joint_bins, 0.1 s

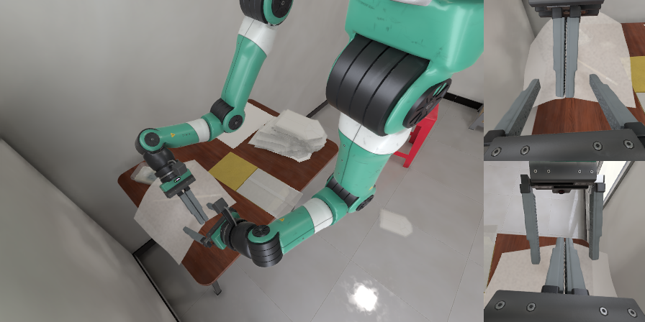R joints -20 20 85 -132 106 -85, 262 83 896, -34 63 -69, 88 47 0, 2. L joints 16 -23 119 -125 76 -73, 270 76 888, 51 -68 -53, -80 -60 0, 80. Torso joints 318. Base. Camera 225 391 1456, -17 -64 -75, -96 28 -2

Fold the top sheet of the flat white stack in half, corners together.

128 128 128 128 128 128 5 128 129 123 130 125 123 175 128 128 128 128
